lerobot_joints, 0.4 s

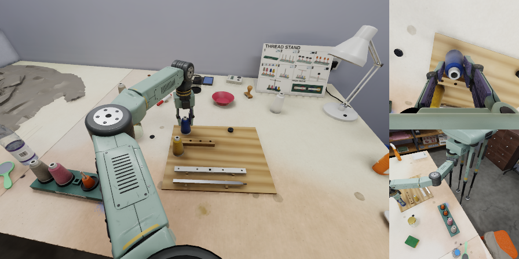R joints -27 98 94 66 81 89 -44, 865 -61 829, 0 0 -100, 10 -100 0, 40. Torso joints 611. Base. Camera 239 -13 1347, 73 -11 -67, -15 -99 0
{"j1.pos": -27.4, "j2.pos": 97.7, "j3.pos": 94.4, "j4.pos": 65.6, "j5.pos": 81.0, "j6.pos": 89.1, "j7.pos": -43.5, "grip.pos": 34, "t1.pos": 611.0, "forward.pos": 0.0, "left.pos": 0.0, "turn_left.pos": 0.0}

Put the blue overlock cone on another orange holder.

{"j1.pos": -27.4, "j2.pos": 97.7, "j3.pos": 94.5, "j4.pos": 65.6, "j5.pos": 81.0, "j6.pos": 89.0, "j7.pos": -43.6, "grip.pos": 25, "t1.pos": 611.0, "forward.pos": 0.0, "left.pos": 0.0, "turn_left.pos": 0.0}
